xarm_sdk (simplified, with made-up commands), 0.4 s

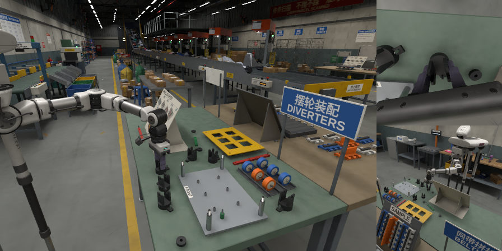R 784 82 37, 0 1 -100, -55 84 1, 36. Base. Camera 878 -722 534, 4 93 -36, 100 -4 -1
arm.set_servo_cartesian([784.5, 82.4, 37.2, 179.6, 0.2, -147.0])
arm.set_gripper_position(276)
base.move(0.0, 0.0, 0.0)

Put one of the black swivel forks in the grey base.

arm.set_servo_cartesian([784.5, 82.4, 52.2, 179.6, 0.2, -147.0])
arm.set_gripper_position(191)
